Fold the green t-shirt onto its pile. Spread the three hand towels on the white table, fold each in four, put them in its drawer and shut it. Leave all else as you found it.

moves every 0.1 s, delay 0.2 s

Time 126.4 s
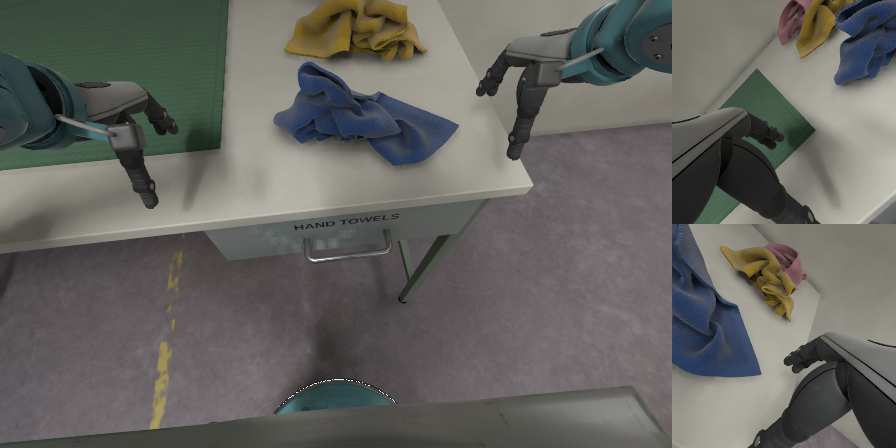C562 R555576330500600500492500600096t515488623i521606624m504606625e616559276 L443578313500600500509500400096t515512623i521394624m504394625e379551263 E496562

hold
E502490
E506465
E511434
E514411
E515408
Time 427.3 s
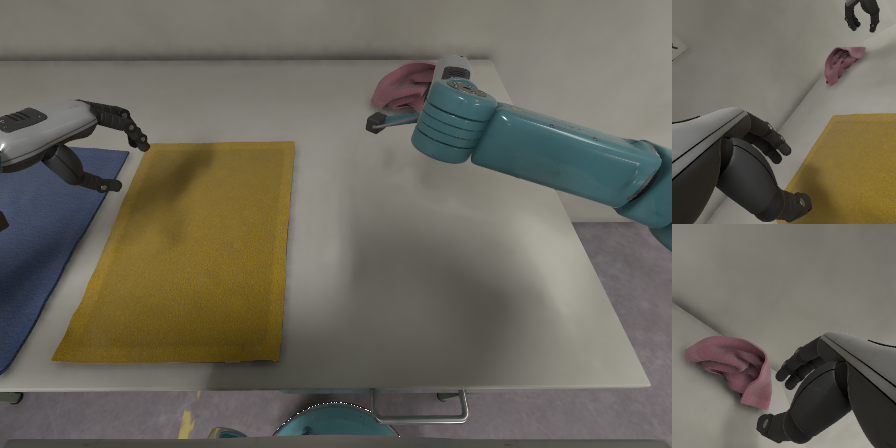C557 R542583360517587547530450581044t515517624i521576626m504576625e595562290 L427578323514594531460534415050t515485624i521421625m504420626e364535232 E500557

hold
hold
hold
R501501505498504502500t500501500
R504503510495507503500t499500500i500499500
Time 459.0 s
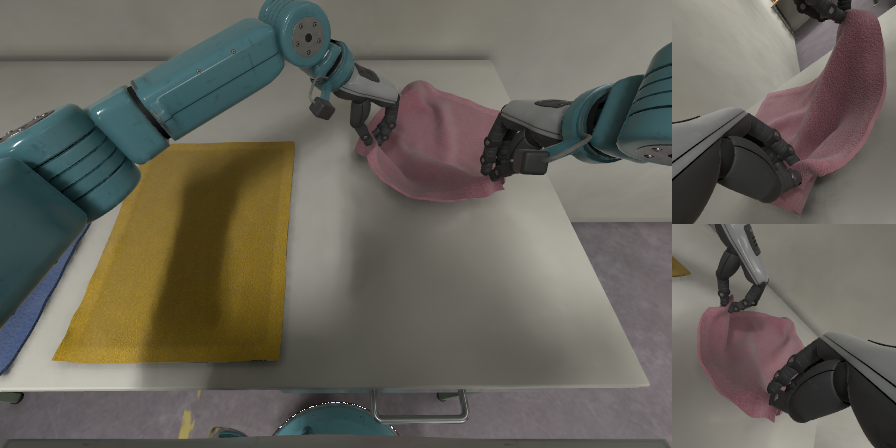C557 R554578320500600506496494600000t516544623i524554625m504554624e623546268 L515592354505600503408506461001t517460623i525445625m505444625e434555300 E500557

R503483514506497501500 L491473500504488495500
R502482517506497501500 L489472501504488495500
R502480520506497501500 L489472501503488495500e482490499
R502479521507497500500e500493502 L489472501503488495500
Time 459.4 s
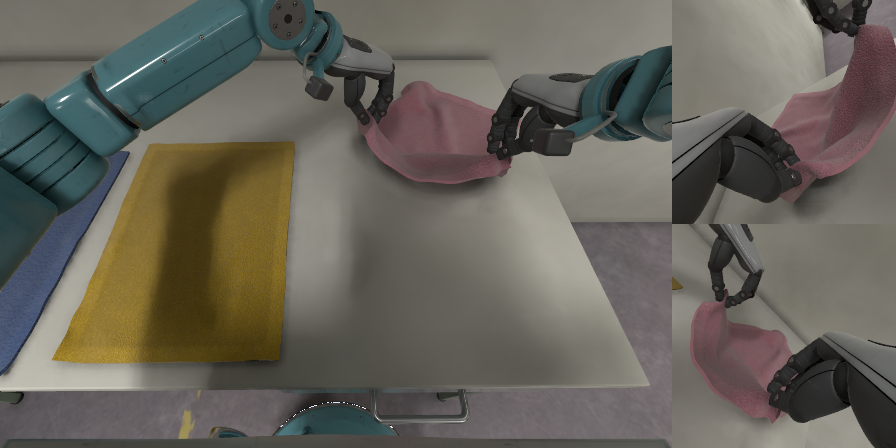C557 R555572325499599514492486599000t516544623i524554625m504554624e624545267 L512581354511599508416514447001t517460623i525445625m505443626e427553300 E500557

R502479522507497500500 L489472501504488495500
R502479521507497501500 L489473501504488495500
R501480521506496501500 L490474502504488495500
R501480520507496501500 L492474502504488496500
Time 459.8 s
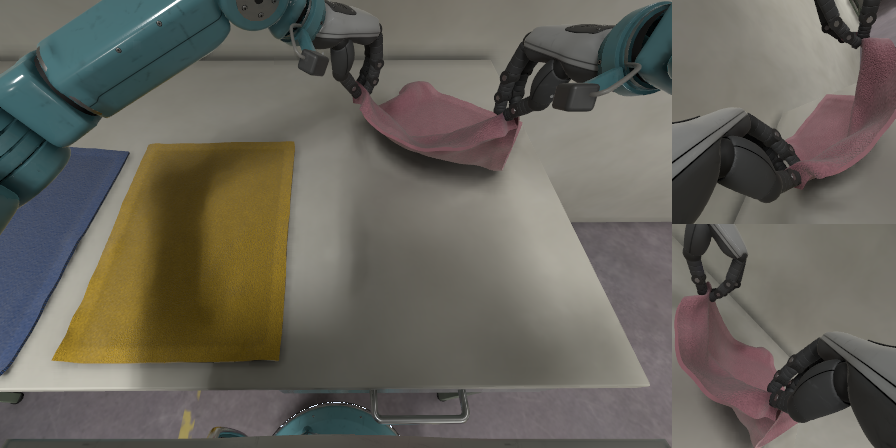C557 R555563334497597523487477597000t516544623i524554625m504554624e623542268 L507569355516597516428523434001t516460623i525445625m505443626e420549299 E500557

R501480518507497501500 L493475501505488496500
R501480517507498501500 L494475500505489496500
R500480517506498501500 L495475501505490497500
R500479518506497502500 L496474502505490498500
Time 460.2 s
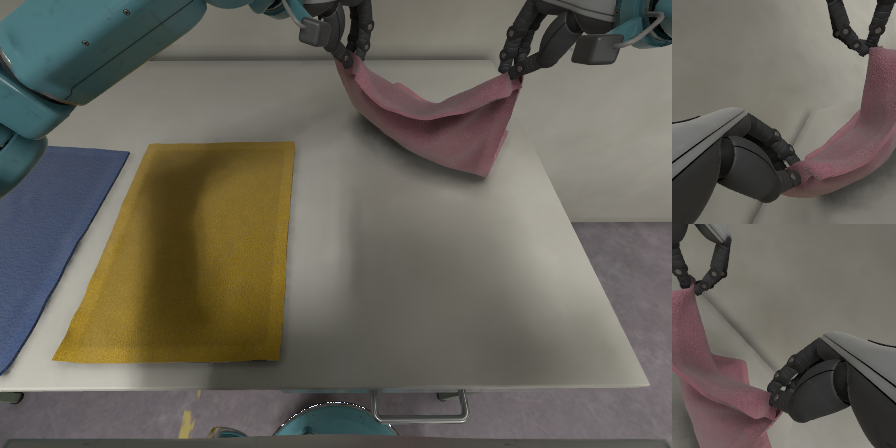C557 R556554343494595531483468593000t516544623i524554625m504554624e623541270 L504558356519595526443532424000t516460623i525445625m505443626e418547299 E500557

R500479517506497502500 L496475501505490498500
R499480516507498501500 L496476501506490497500
R499482515507498501500 L497479501506490497500
R500485512506497501500 L497482501505490497500
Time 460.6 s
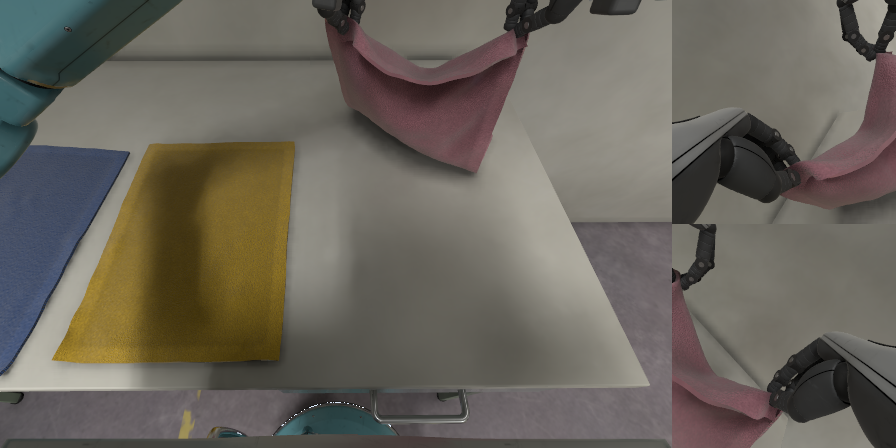C557 R556547350491592538481461590000t516544623i524554625m504554624e621540272 L502548356519592534454539420000t516459623i525445625m505443626e418543299 E500557

R500488509506497501500 L498485500505490497500
R500492506505498501500 L499490500505492498500
R500497503
hold
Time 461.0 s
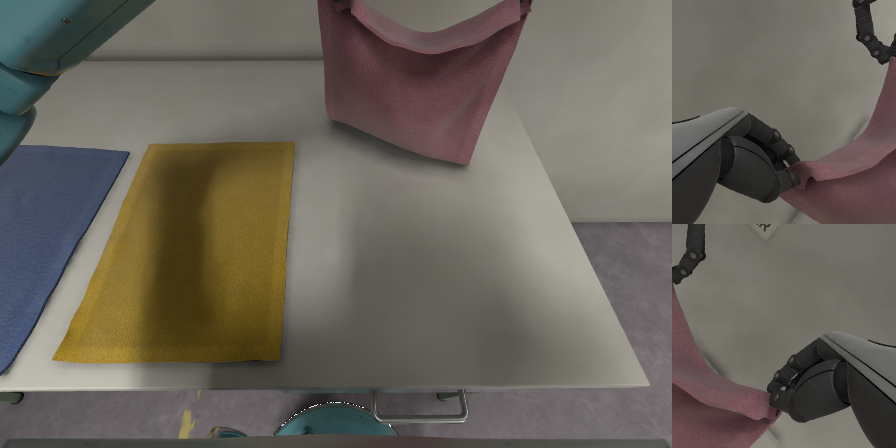C557 R555539356488588547478452585000t516544623i524554625m504554624e620539274 L500539357517588545470548418000t515459623i525445625m505443626e420540300 E500557

hold
hold
L500499500
R500496499 L500495499
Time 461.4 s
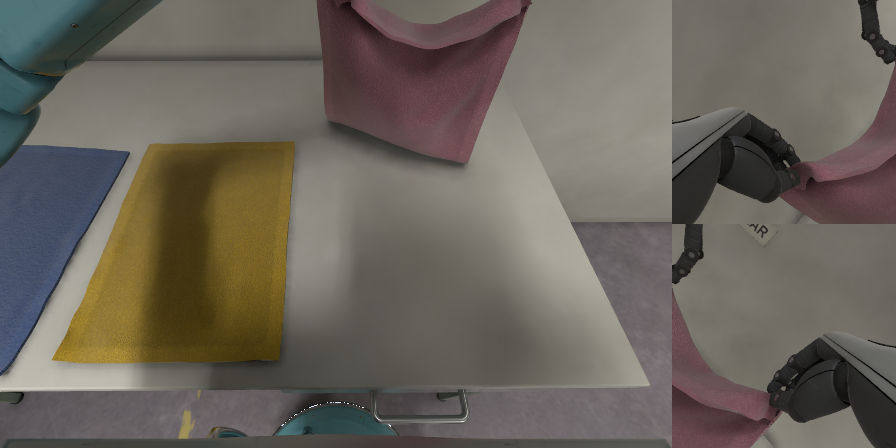C557 R555538357488587549477450583000t516544623i524554625m504554624e620540274 L500538357516586548473550418000t515459623i525445625m505443626e421540300 E500557

R500489499e497496500 L500489499e506498498
R500482499501500500500e495492499 L500483499e509496495
R500477498e494488499 L500477498e510491493
R500474499e493486500 L500474499e510488494
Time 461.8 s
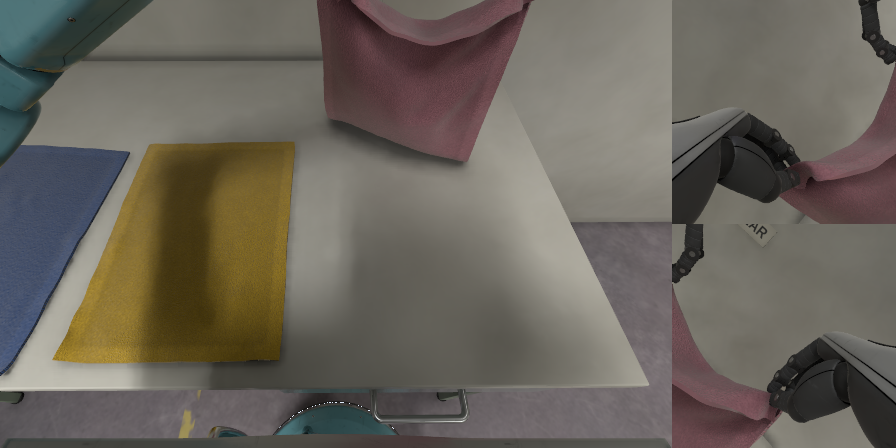C557 R555537357488587549477450584000t516544623i524554625m504554624e619539274 L500537357516586548473550418000t515459623i525445625m505443626e422540300 E500557

R500475500e493485500 L500475500e509486494
R500478500e494484499 L500478500501499500500e507485493
R500477500e495483498 L500478499e506484493
R500477500e495482498 L500478500e506483493
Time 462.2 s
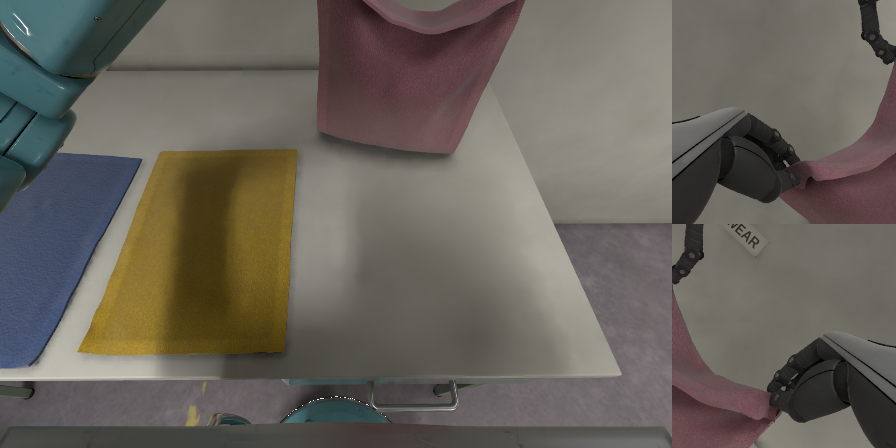C557 R555535361487586549477449583000t516544623i524554625m504554624e617543278 L500535361516587548473550418000t515459623i525445625m505443626e426545302 E500557

R500478500e495482498 L500478501e505482493
R500479500e495483498 L500479500e505482493
R500478500e495482498 L500477500e506482494
R500479500e495482498 L500478500e506483494
